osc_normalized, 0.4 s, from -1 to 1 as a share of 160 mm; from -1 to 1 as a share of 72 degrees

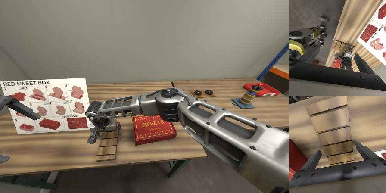R 399 153 30, 5 0 -100, 3 100 0, 110. L 288 315 282, 1 -26 -97, 100 7 -1, 110. Base. Head -6 42. Camera 123 -9 535, 74 -8 -67, -11 -99 0

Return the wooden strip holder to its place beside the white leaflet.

[0.005, 0.000, -0.087, 0.000, 0.000, 0.000, -1.00, 0.000, 0.000, 0.000, 0.000, 0.000, 0.000, -1.00, 0.000, 0.000, 0.000, 0.000, 0.000]
